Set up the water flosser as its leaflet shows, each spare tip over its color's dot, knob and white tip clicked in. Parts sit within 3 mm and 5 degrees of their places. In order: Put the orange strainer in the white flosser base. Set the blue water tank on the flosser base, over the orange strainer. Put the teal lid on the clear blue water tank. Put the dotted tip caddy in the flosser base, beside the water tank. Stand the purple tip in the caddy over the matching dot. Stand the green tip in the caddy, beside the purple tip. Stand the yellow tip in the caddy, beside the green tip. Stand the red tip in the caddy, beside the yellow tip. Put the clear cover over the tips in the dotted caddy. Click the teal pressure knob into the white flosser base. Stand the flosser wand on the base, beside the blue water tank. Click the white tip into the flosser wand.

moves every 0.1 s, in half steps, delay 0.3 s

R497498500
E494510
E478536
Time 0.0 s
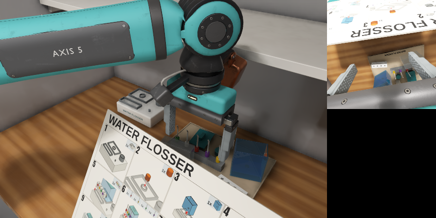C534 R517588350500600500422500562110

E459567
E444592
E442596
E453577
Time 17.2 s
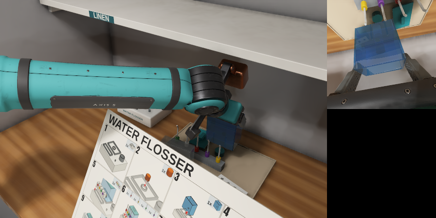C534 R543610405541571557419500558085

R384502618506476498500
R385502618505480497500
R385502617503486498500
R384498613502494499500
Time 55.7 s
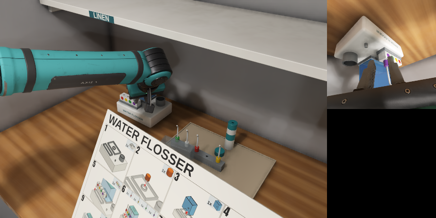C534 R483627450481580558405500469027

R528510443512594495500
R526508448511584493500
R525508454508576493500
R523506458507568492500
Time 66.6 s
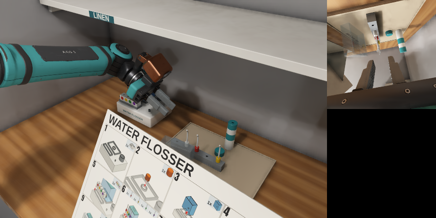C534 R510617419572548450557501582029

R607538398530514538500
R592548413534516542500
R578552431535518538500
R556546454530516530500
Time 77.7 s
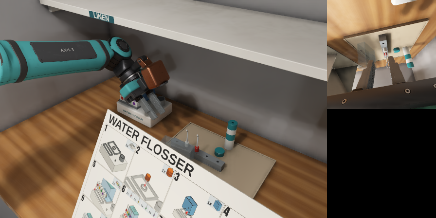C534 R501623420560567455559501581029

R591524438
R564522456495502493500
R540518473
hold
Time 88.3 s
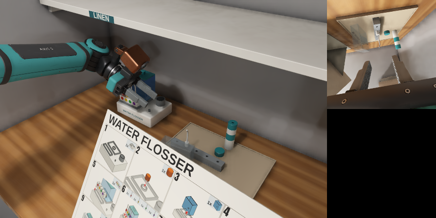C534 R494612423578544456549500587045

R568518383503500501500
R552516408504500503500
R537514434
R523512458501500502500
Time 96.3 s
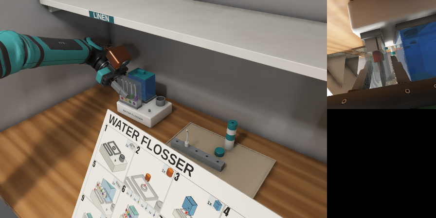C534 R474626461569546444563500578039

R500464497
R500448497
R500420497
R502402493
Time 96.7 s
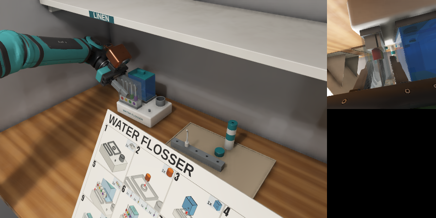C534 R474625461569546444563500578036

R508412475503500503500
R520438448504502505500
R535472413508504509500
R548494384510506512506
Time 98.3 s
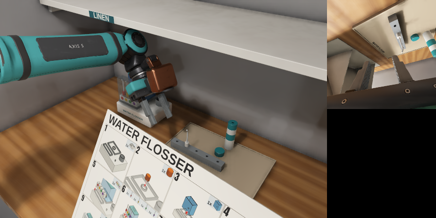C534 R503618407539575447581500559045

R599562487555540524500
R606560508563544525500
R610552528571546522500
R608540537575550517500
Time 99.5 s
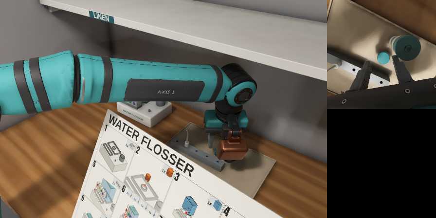C534 R545639406500598518600500500045

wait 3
R494496502
hold
R494496502
hold
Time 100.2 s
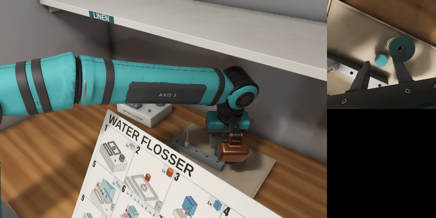C534 R546640407500598521600500499045

hold
R496516500
R496532500
R496540500500498500500
R498534500
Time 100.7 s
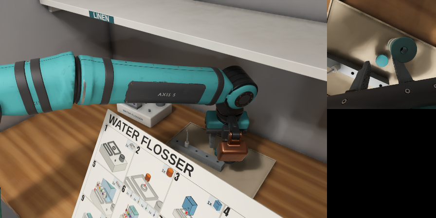C534 R545639407500598520600500499045

hold
R498508498500500500475
hold
hold
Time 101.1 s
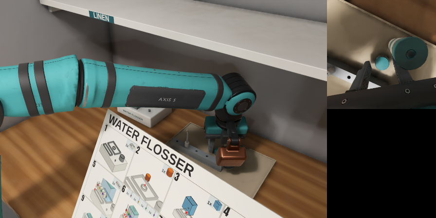C534 R545645407500598521600500500045

R498498500
R498496500
R498490500
R496480502
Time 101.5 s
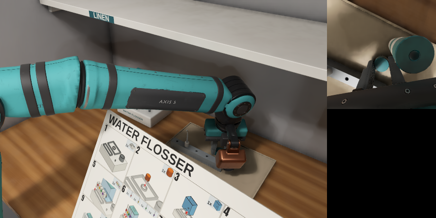C534 R545646407500598521600500500028

R486466506
R470456514
R442452528
R414454544498498500500
R392462560500496500500
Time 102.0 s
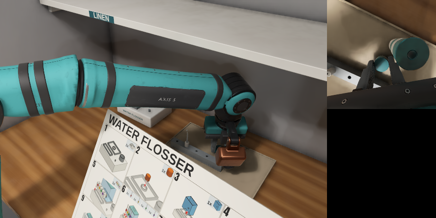C534 R544643407500598520600500500028

R382466574500494500500
R378472582504492500500
R377476587506490502500
R378480589508488502500
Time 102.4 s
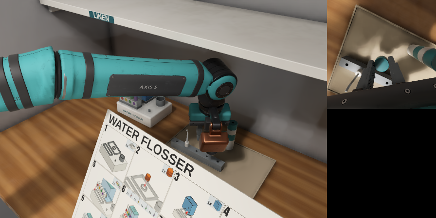C534 R532637415500598520600500501028

R379482592508488502500
R383484594506484500500
R387486597504482500500
R402488592500482500500
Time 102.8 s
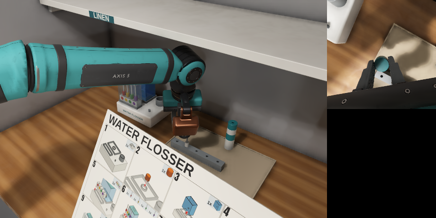C534 R513634428499597522600500506028

R416490581496484500500
R439492562494486499500
R459494544
R477496524498494500500
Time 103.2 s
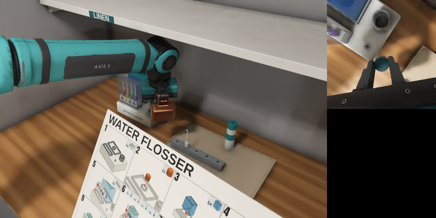C534 R496632443497597523599500515028

hold
R495498503
hold
R498498500
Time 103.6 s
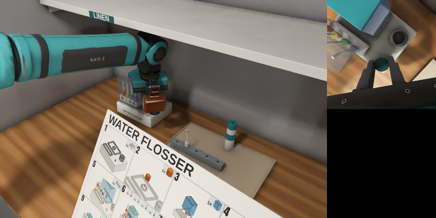C534 R489631450496598520598500520028

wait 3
R500498498
hold
hold
R498498498
hold
hold
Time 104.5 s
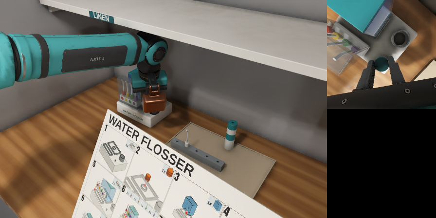C534 R489631450496598520598500520028

R498504498
R498510498498498502500
R498514498
R498516500
R498516500500500500500
R498516500
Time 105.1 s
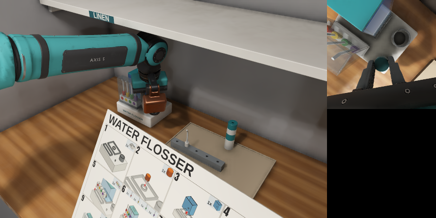C534 R489632450496598520598500520028

hold
R498506498
hold
hold
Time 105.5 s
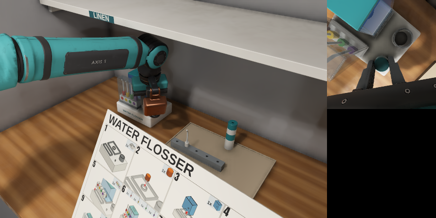C534 R489635450495598520598500521028

hold
R498506498
R498514498
R498520498
R497526497
R497530495
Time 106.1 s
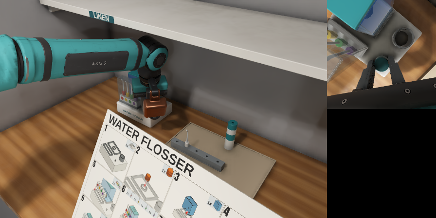C534 R489636450495598520598500521028

R497532495
R497532495
R497526495
R496514497
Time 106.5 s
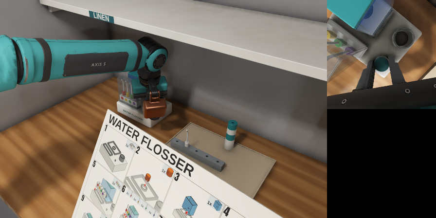C534 R489636450496598521598500520029

R498502498
R498494500
R498488500
R498486500
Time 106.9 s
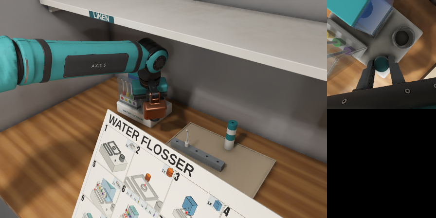C534 R489637450496598521598500520029

hold
R498488498
hold
R498490498502500500490
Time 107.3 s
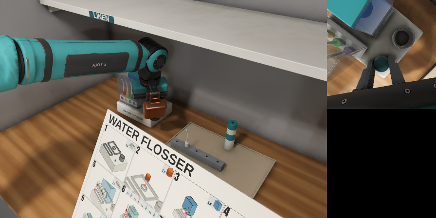C534 R489637450496598520598500521028

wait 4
R498496498
R498498498502500500510
R498498498502500500509
hold
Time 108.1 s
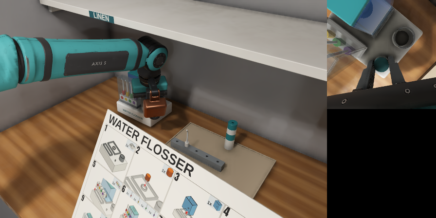C534 R489636450496598519598500521028

hold
hold
R498486500
R499476494498498500500
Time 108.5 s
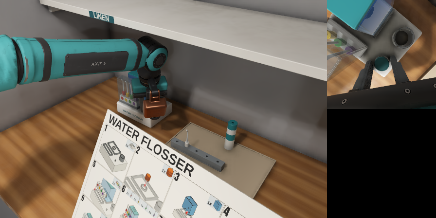C534 R489636450496598520598500521037

R506480471492492498500
R517494438482482496500
R536510402471470492500
R555516378460460486507
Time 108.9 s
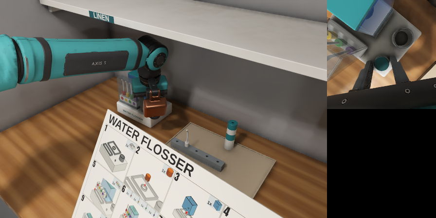C534 R489635450496598520598500521037

R583512374452452480500
R609502384446446472500
R635488410443444466500
R651474432444444461500
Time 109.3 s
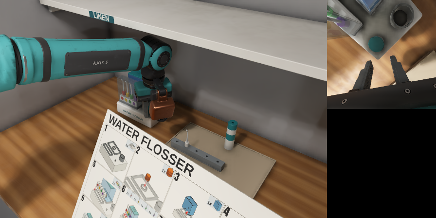C534 R494635438497600507594500533039

R659460454445446456500
R662448463449448452500
R659436469452450448500
R654426470456452448500
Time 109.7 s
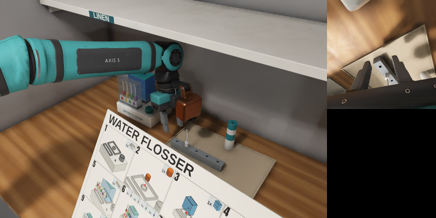C534 R513635422515597480580500560044

R635426472465458451500
R615430475472464456500
R584448482479472466500
R558466488487478475500
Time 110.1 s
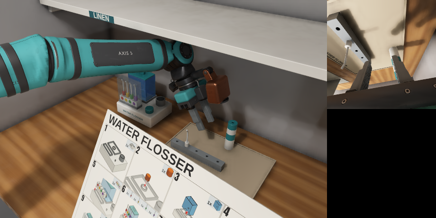C534 R538627417546582465561500579044

R533482493
hold
R504494498498498496500
hold
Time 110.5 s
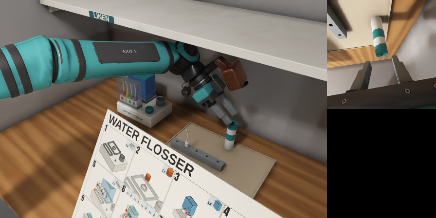C534 R554618413566566464547501589044

hold
hold
R497514499501500497500
R497530499
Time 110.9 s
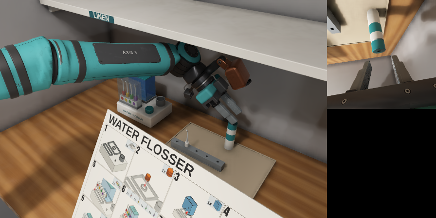C534 R556617413569563465544501590044

R497546499
R498550501
R498542501
R497530499
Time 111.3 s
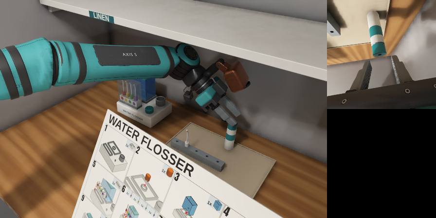C534 R556620413570563465544500590044

R497516499
R497506499500500500479
hold
hold
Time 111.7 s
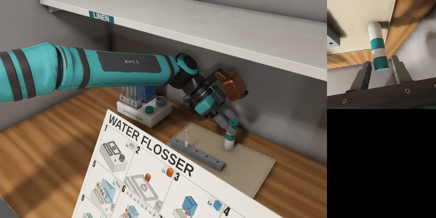C534 R556627413570562466544500590044

hold
R497496499
R497490499500500500495
R496480500
R488464508500496500500
R475454521500490500500
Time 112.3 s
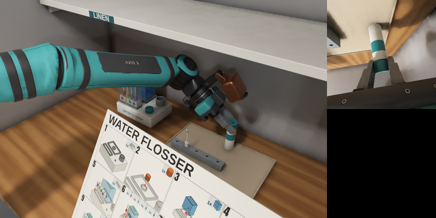C534 R556628413570562465544500590027

R450448544500478500500
R428450567499468498500
R406454585501458497500
R395456596501452497500
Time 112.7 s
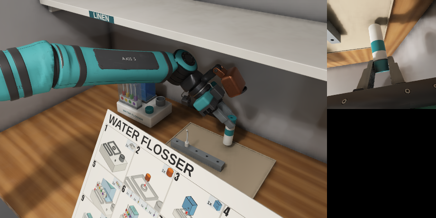C534 R554623415571563467542500591027

R389460601499450496500
R388460604499448494500
R387464605499448492500
R385464607499448492500
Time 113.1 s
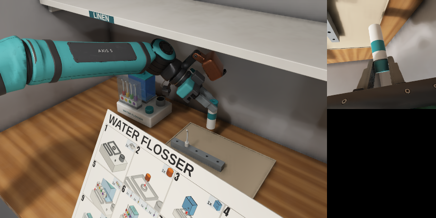C534 R540616428577562483521500598027

R384472606500448494500
R383478604500450498500
R392490596500454504500
R405498581499460508500
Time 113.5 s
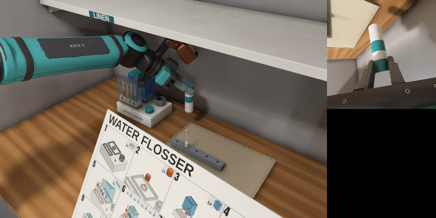C534 R523610444581558504493502600027

R428504561498470510500
R448506543497480510500
R469504523497488508500
hold
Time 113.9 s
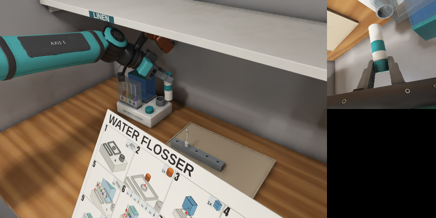C534 R506609459577560523470502595027

hold
hold
hold
R499500497
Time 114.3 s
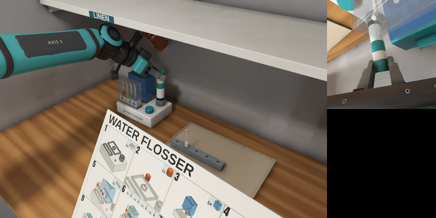C534 R501610463573563527463502593027

hold
R499506497
R498510499
R500518500
R500524500
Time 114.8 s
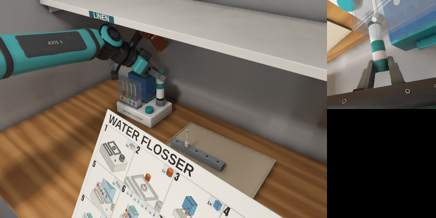C534 R501610463573563528463502593027

R499528497
R498530499
R499522497
hold
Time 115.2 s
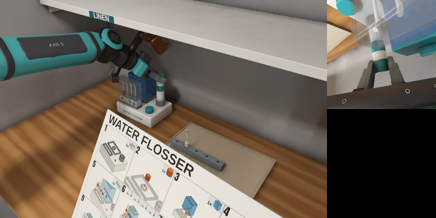C534 R501613463573563527463502593027

hold
hold
hold
R498498499500500500510
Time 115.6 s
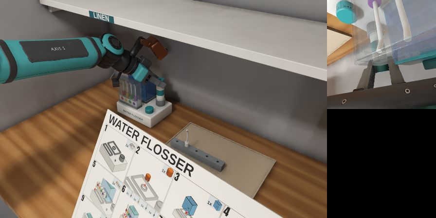C534 R501617463573563527463502593027

R498498499500500500508
hold
hold
R499492497
R499482497
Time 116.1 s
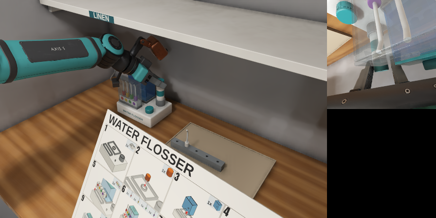C534 R501617463573563527463502593035

R499468497
R499456497
R506454485503502497500
R517458462505504487500
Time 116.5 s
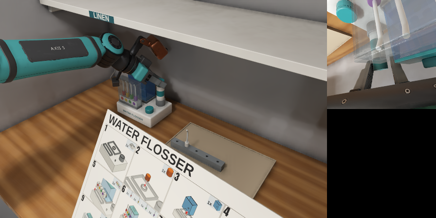C534 R501616463573563527463502593035

R529468426507508481494
R536484390508512479500
R538502365506514483500
R534520351506514489500
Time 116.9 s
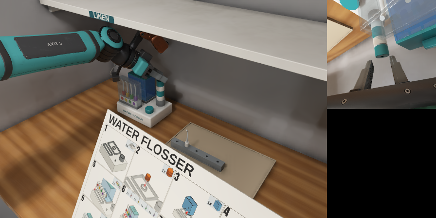C534 R503610461575560528464502593035

R529534350503514497500
R528544352502514501500
R524546363499512502500
R523546380499510502500
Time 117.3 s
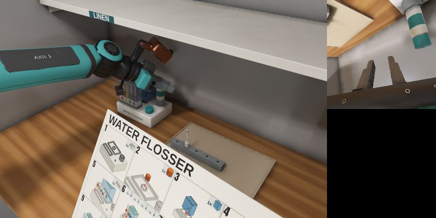C534 R509610440581553524471501596029

R522542400499508502500
R523542417500508502500
R527544437500508502500
R536548457500508502500
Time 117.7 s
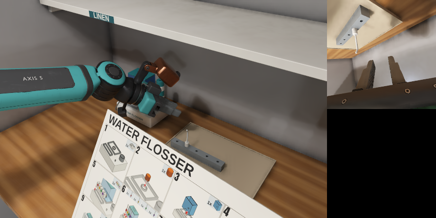C534 R513618419582553520476500597029

R538548475
R532542492500504500500
R521530498
hold
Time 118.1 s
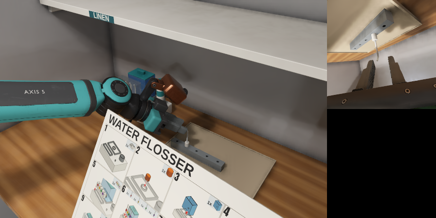C534 R518625410582554516480500598029

hold
hold
R498498500
hold
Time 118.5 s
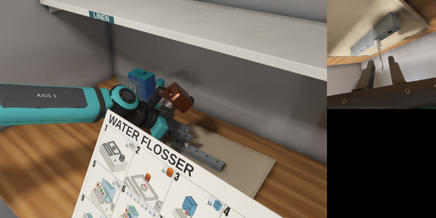C534 R522630409583554515482500598029

R498500500
R498510500
R498524500
R498536500500500502500
R500540500
R500534500
